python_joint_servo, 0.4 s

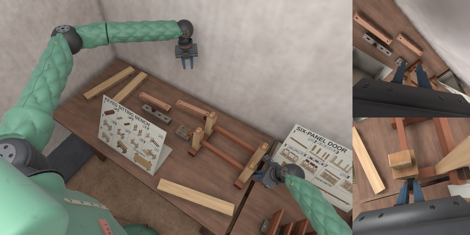R joints 85 50 -115 97 -68 46 114, 751 -235 153, -5 47 -88, 99 12 1, 12. L joints 90 50 -95 84 97 -78 75, 891 358 363, 2 -16 -99, 67 -73 13, 29. Torso joints 873. Base. Camera 234 -222 1193, 38 40 -83, 71 -70 -1
right.servo_j([1.489, 0.880, -2.007, 1.687, -1.195, 0.799, 1.994])
right.gripper.move(0.012)
left.servo_j([1.567, 0.874, -1.662, 1.458, 1.701, -1.370, 1.303])
left.gripper.move(0.029)
torso.move(0.873)
base.move(0.000, 0.000, 0.000)

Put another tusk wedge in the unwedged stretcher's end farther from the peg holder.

right.servo_j([1.488, 0.879, -2.007, 1.686, -1.195, 0.798, 1.993])
right.gripper.move(0.029)
left.servo_j([1.567, 0.875, -1.662, 1.459, 1.701, -1.370, 1.303])
